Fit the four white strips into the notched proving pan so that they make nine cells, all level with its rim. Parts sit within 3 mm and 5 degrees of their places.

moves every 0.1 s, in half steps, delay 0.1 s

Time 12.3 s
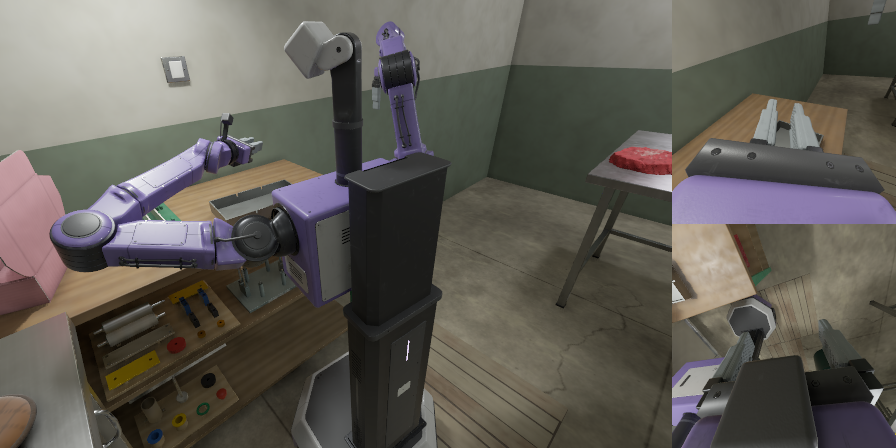C530 R549552557500600500582500557094e547517478 L435566498529516594590529467022e393571370

L400532504477460496500
L399534502477460496500
L399534501476460495500
L400536500478462494500
L400536500477462492500
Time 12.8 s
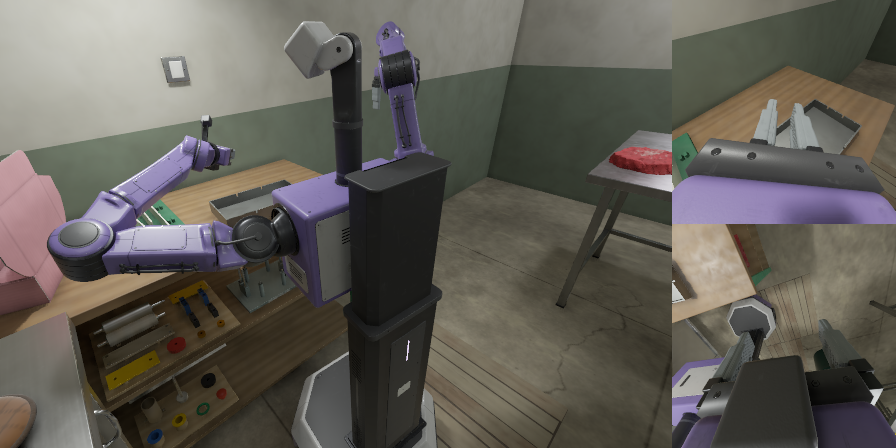C530 R549552557500600500582500557094e547517478 L411573497501532595597522491022e393572368

L400536500479460491500
L402538499478460489500
L402538499480460489500
L404538498480460489500
L403540496479460487500
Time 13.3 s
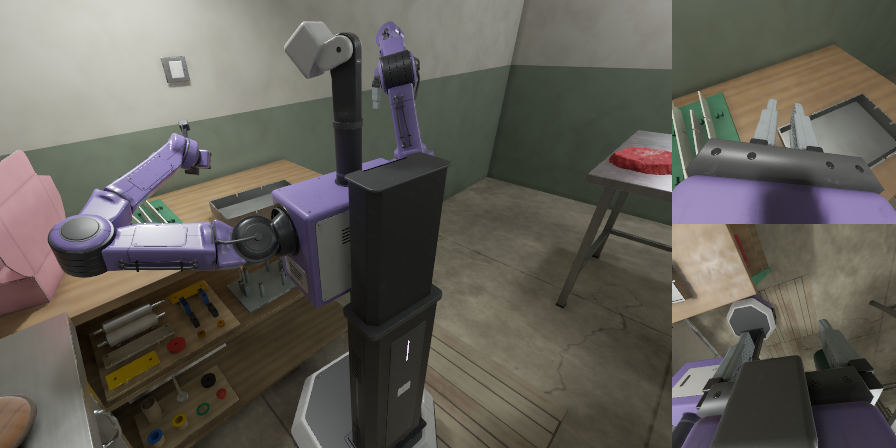C530 R549552557500600500582500557094e547517478 L388581497477548585597514518022e393569371

L405540496481462486500
L405542496483462485500
L405542496485462485500
L407544495484460483500
L412546495484460483500
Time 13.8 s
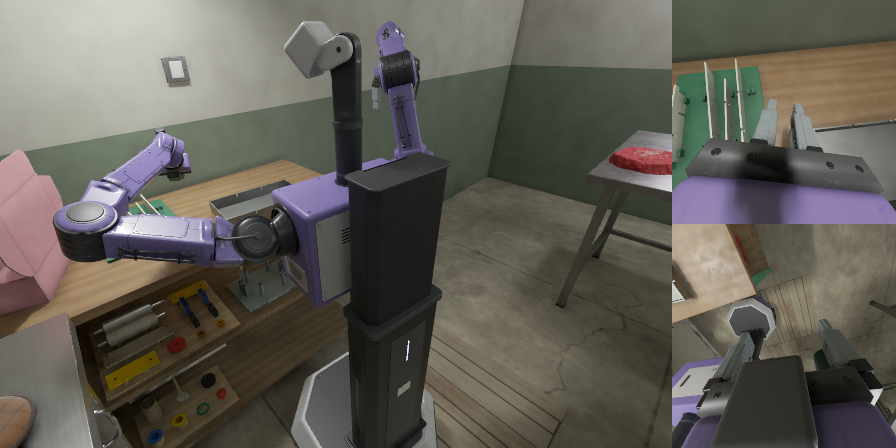C530 R549552557500600500582500557094e547517478 L366591495461562568589507544022e392565378

L416548496487464484500
L422550495489466485500
L433550495493474488500
L449546497494482492500
L468536500
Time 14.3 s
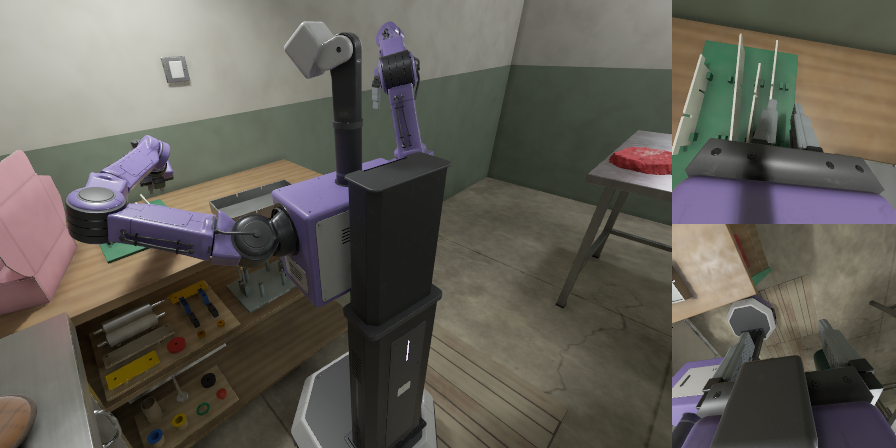C530 R549552557500600500582500557094e547517478 L346602494455574550575501566022e391563386

L483524501499496498500
L494512502500498500500
hold
hold
hold
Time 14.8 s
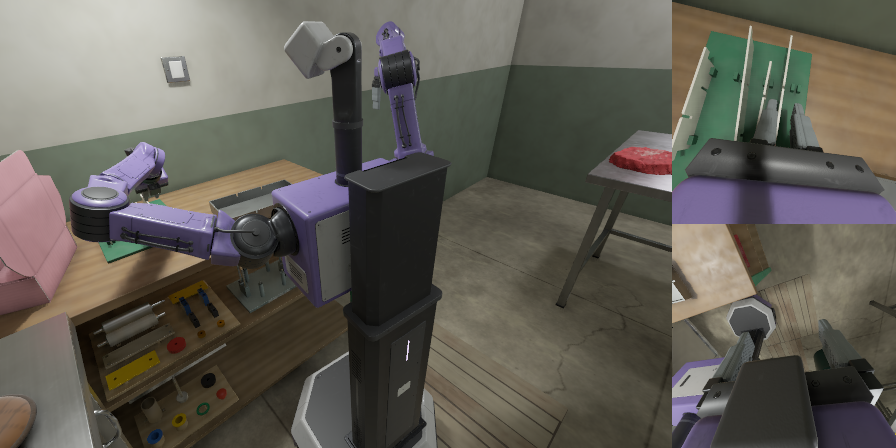C530 R549552557500600500582500557094e547517478 L344606494454574549573501568022e391564387

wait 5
L505502502
hold
hold
hold
L501504502
L497510503
